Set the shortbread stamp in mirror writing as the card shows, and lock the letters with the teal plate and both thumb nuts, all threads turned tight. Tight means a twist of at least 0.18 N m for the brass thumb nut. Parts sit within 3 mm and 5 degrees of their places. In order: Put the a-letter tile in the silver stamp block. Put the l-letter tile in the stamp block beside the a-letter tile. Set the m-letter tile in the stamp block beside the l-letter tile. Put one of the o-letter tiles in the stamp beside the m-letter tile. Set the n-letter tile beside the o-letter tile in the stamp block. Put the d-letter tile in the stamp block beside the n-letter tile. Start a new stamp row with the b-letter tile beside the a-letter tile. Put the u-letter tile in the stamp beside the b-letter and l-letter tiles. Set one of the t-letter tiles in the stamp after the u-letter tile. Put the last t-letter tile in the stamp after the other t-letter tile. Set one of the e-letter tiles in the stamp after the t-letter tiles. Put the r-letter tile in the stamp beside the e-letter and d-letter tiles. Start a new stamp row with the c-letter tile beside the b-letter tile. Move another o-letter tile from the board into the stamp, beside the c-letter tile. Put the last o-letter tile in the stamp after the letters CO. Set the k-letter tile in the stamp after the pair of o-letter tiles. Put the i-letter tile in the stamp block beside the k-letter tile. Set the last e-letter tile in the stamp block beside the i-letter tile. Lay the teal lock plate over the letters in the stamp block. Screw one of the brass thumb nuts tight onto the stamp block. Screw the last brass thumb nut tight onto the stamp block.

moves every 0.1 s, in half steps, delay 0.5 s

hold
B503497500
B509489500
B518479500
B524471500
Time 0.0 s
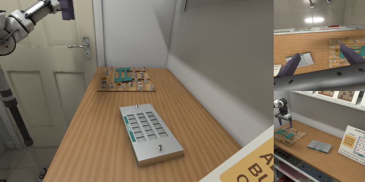C527 R445507381499600500473500596110e406481455

B526469500
B523473500
B516482500
hold
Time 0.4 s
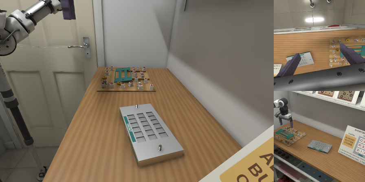C527 R448507380500600499473500596110e408481454

hold
hold
hold
hold
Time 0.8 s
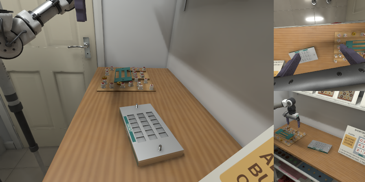C527 R461507371499600500473500596110e420481446

hold
hold
R516502518500486500460
R535506538500470500460
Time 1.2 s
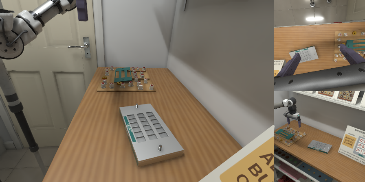C527 R461507371499600500473500596110e422481445

R556522563500444500460
R569538576500420500500
R576554585501402499460e478516523
R576560585501392499460e487520520
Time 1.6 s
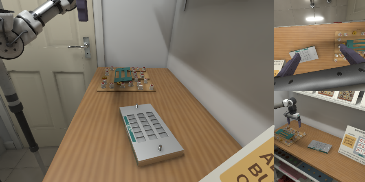C527 R462507370499600500473500596110e422481445

R575568584501388499460e496530521
R575570581501388499460e503532517
R573574580500388497467
R573576580500388497500e510532512
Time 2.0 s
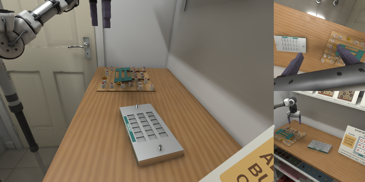C527 R473512383499600499434500575086e418482448

R571576580500388497500e519540512
R570580577501388499500e523540508
R570584574501388499500e523528499
R566584570500390497500
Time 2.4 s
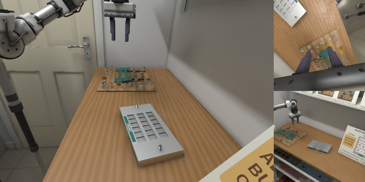C527 R488526400499600500400499507037e417487451

R557580562500396497500
R547574549500408497500
R534560534501434499500
R522542521501458499500
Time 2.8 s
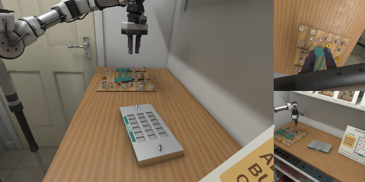C527 R502542417499600500424499435026e420494453

R513520509501480499500
hold
hold
hold
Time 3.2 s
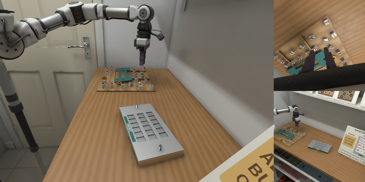C527 R512558429500600500483500401026e425499453

R510498507
R519502512
R520536513
R516570509
R509574505
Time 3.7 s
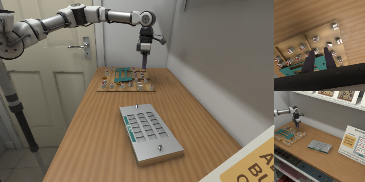C527 R515562430500600500496500400026e427501452

R504552501
R500524500499500499500
R500510500
hold
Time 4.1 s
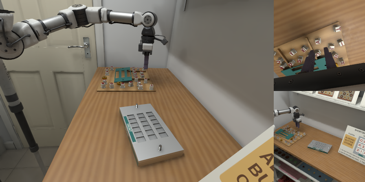C527 R517564432500600501496501400026e429503452

hold
hold
R500512500500508500500
R500526500500516500500
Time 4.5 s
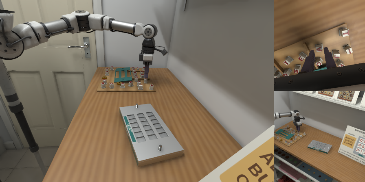C527 R518575433500600500496500400026e430509452

R500534500
R500530500500506500500
R499520499
R500512500500500500474
hold
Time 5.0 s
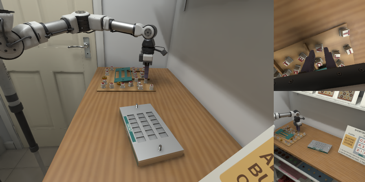C527 R519576433500600500494500400026e430509453

hold
hold
hold
hold
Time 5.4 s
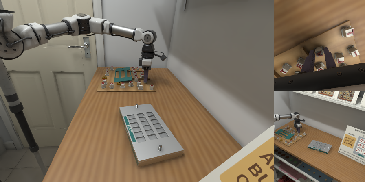C527 R518582433500600500488500401026e431512453

R500496500
R499474499
R500448494
R502434463500506500500
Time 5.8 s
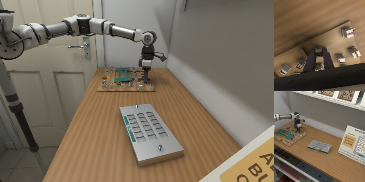C527 R518583433500600500488500401017e431513453

R505436425500512500500
R506456391501522501500
R509476374500532500500
R508492365500540500500
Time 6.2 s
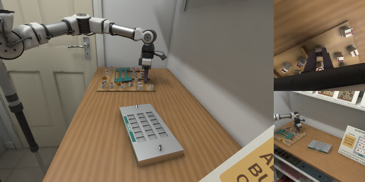C527 R518580433500600500488500401017e431512453

R508496365500544500500
R510498364500544500500
R510500364500544500500
R510500364500544500500
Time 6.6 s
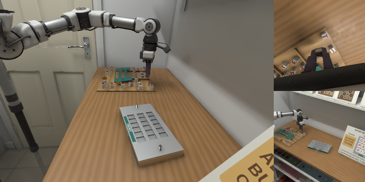C527 R520569417500600500478500403017e434506449

R508500365499546501500
R508500365499546501500
R508502365499544499500
R510506364499544499500
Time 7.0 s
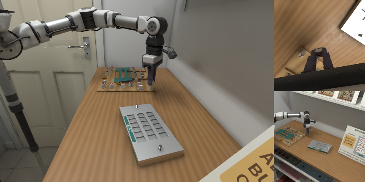C527 R522568389500600500449500414017e444505440

R510508367500544500500
R507512378500542500500
R506516394500536497500
R505518422499526499500
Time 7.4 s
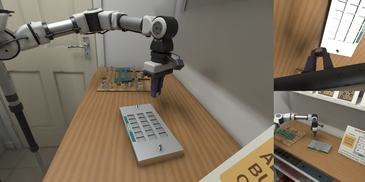C527 R524568362499600500425500434017e456506425

R504516449500516500500
R503510476500508500500
hold
R500500500
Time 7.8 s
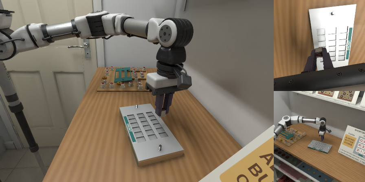C527 R526570336499600500409500460017e465509406

hold
hold
R500514500
R500528503
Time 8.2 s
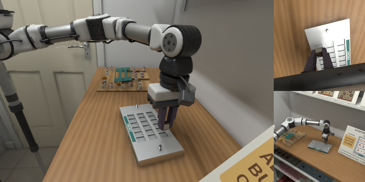C527 R527573327500600500405500470017e468512396

R500532503
R501526501
R500516500
R500512500
R500510500
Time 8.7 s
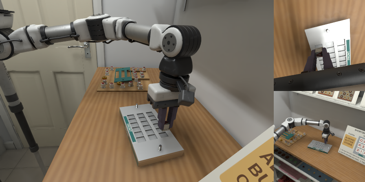C527 R527573327500600500405500469017e468512396

R500512500
hold
hold
R499502499500500500510
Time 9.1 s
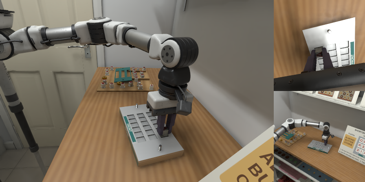C527 R527579327500600500405500469017e468515396

R499502499500500500509
hold
hold
hold
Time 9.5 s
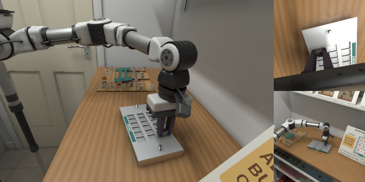C527 R527580327500600500405500469017e468516396

hold
R500496500
R500474500
R500450508500498500500
R492446547500494500500
R483460591500488500500
R479480625500478500500
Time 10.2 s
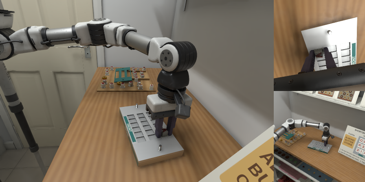C527 R526581327500600500405500469026e468516396

R477490632500470500500
R477498635500464500500
R477498635501460501500
R476500637500460503500
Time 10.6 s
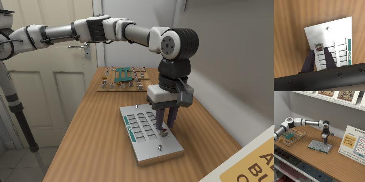C527 R526573330500600500405500468026e467512399

R475500635499460501500
R475502635500460500500
R476502634500460500500
R476506634501460501500
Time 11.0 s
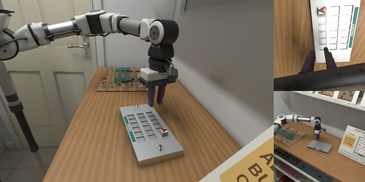C527 R521570356501600500413501451026e458508421

R477510632501460501500
R478514622500464500500
R482518607500466500500
R486520577500474500500
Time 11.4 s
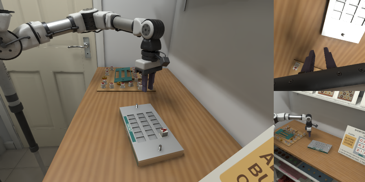C527 R516570383500600500431500428026e445506439

R492520550500484500500
R497512524
R499506510501498501500
R500500500
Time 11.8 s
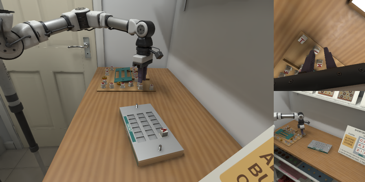C527 R511572409500600500453500412026e431506451

hold
hold
R499508499500486500500
R499516499500476500500
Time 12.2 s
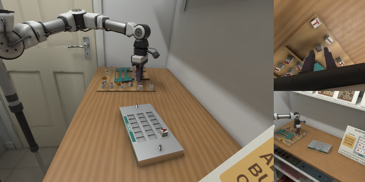C527 R509575421500600500465500406026e425507455

R499526499500480500500
R501532499
R501528499
R501520501500500500474
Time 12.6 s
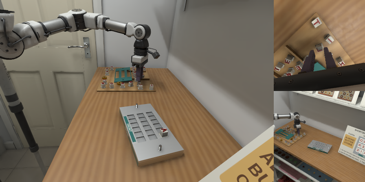C527 R509575421500600500465500406026e425507455

hold
R500504500
hold
hold
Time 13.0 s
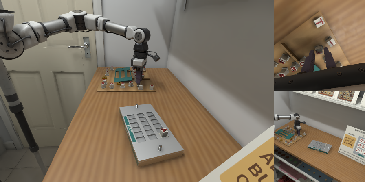C527 R509580421500600500476500403026e426509455

hold
R500496500
R500474500
R500450494500498500500
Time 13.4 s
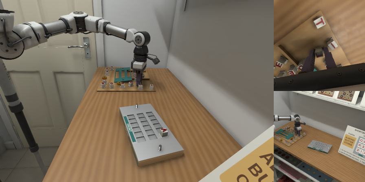C527 R509583421500600500476500403026e426510455

R506434467500488500500
R512436432500474500500
R518454399500450500500
R520476379500430500500
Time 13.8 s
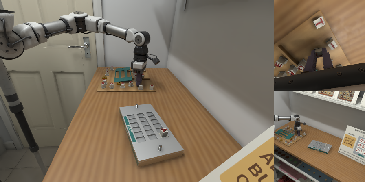C527 R509582421500600500476500403017e426510455

R521490369499414499500
R523496368499408499500e564492437
R523498368499406499500e570512434
R523500368499406499500
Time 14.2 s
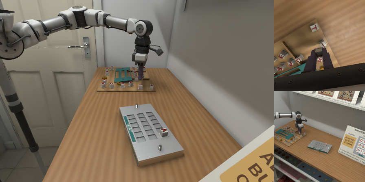C527 R510570412500600500489500401017e428504452

R521502369499404499500
R521502369499404499500
R523504371500404500500
R524506372500406500500
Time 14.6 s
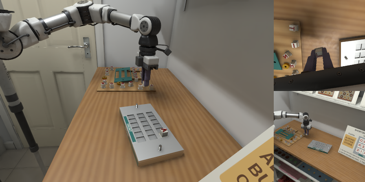C527 R515568386500600500547500411017e440499440

R520512382499410499500
R516514398499418499500
R512516426499438499500
R510516452500460500500
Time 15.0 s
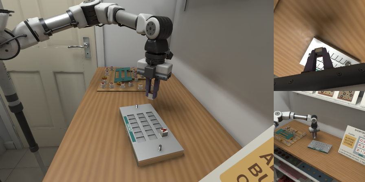C527 R520568360500600500591500459017e453499424

R505510477500480500500
hold
R500500500
hold
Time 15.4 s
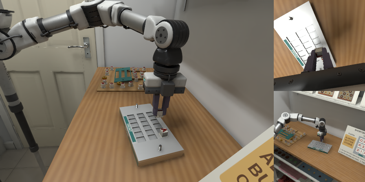C527 R524570337499600501598500518017e462499404

hold
R500516500499500499500
R501528499
R501534501
R501526499
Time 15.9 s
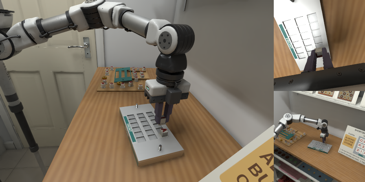C527 R525572333500600501595500531017e464500398

R500516500
R500510500
R500510500
R500512500
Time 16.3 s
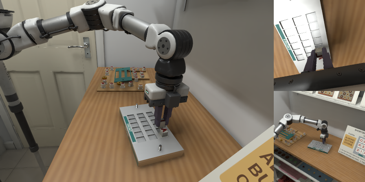C527 R525576333500600500595500531017e465501398

hold
R500504500
hold
hold
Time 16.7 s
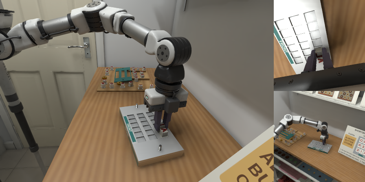C527 R525579333500600500595500531017e465503398

R500502500500500500510
R500502500500500500509
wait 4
R500486500
R500464500
R496450521
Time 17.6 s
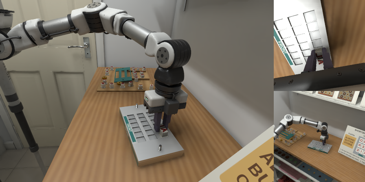C527 R525580333500600500595500531017e465504398

R489452561500502500500
R485466601500508500500
R483482621500514500500
R480494627499518501500
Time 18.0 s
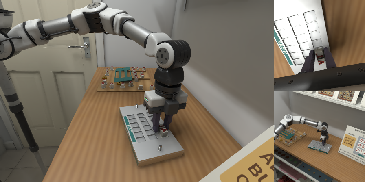C527 R525580333500600500595500531026e465503398

R479498628501522501500e452508601
R479498628501524501500e452528601
R479500628500524500500
R479502628500524500500
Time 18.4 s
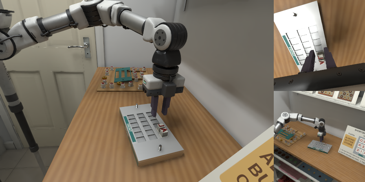C527 R523571343501600500596499528026e461497407

R479500628501524501500
R480500627501526501500
R480500629501526501500
R479502628501524501500
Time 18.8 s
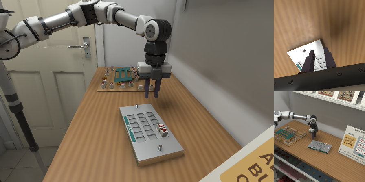C527 R519570369500600500599500514026e451498428

R479500628500524500500
R479502628500524500500
R480502629501526501500
R479504628501526501500
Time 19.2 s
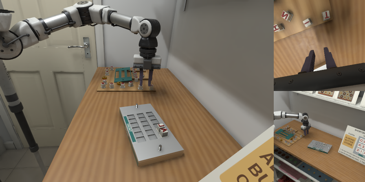C527 R514570395500600500600500497026e438500443

R479508628500524500500
R480512621501522499500
R484516605501520499500
R487520581501516501500
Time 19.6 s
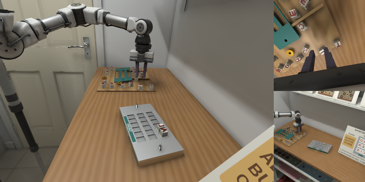C527 R510570421500600499598500479026e425501453

R491520557501510501500
R495514534
R498508514
R500502503
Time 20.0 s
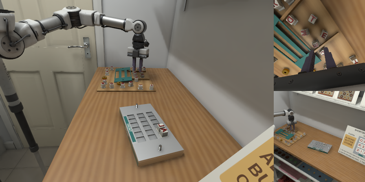C527 R505571446500600499593500463026e416505459

hold
hold
R500514497500498500500
R498528496500494500500
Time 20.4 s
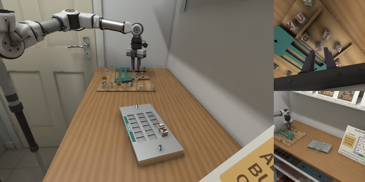C527 R503575459500600500590500455026e413508462

R498534496
R499528499
R500520500
R500512500500500500474
hold
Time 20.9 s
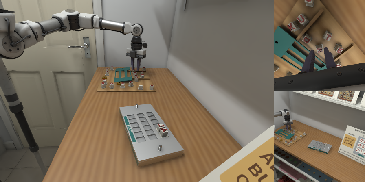C527 R503576460500600500590500456026e413508462

hold
R500500500
R500496500
R500474500
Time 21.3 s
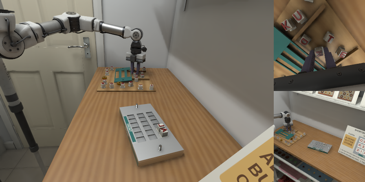C527 R503582459500600500591500458026e413511462

R501448493
R506432462500508500500
R512436423500520500500
R519456389500540500500
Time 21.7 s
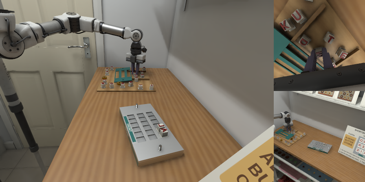C527 R503583459500600500591500458017e413511462

R521478372500558500500e540496480
R523492365500572500500
R521498363499580501500
R521500363499584501500
